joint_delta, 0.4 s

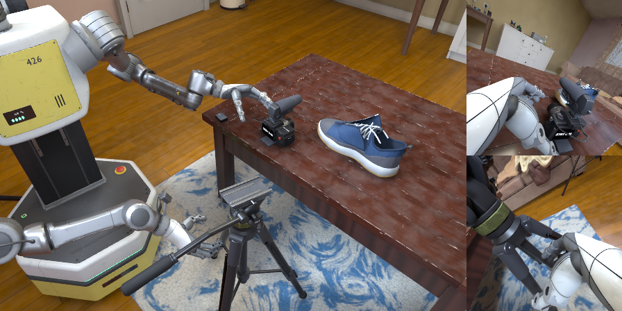R joints 36 5 -77 81 0 -41 136, 502 266 417, -10 86 -50, 93 -10 -36, 74, tips 11 6 134, 25 96 136, 7 96 136, -11 96 131. L joints -47 22 24 125 -17 -26 127, 278 628 576, 89 2 -45, -2 -100 -9, 104, tips 9 10 133, 25 -112 135, 6 -113 135, -12 -113 131. Torso joints 392. Camera 1073 -51 1331, -59 43 -68, 60 80 -2

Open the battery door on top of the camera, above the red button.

R508584496651522431506501t500500500i499501500m500500500r500500500 L592397375565110255475500t500500500i499500500m500500500r500501500
